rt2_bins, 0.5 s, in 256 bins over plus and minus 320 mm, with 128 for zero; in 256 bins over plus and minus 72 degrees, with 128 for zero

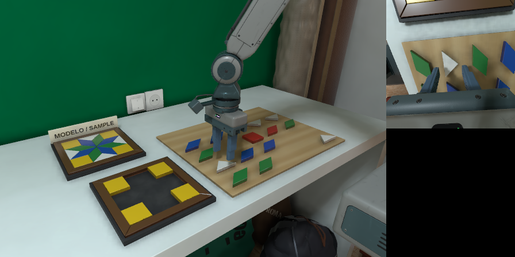R 486 190 59, 0 -1 -100, 100 0 0, 45. Base. Camera 14 617 418, 75 -52 -42, -57 -82 0

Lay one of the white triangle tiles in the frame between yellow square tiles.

0 128 128 117 128 128 129 158 128 128 128
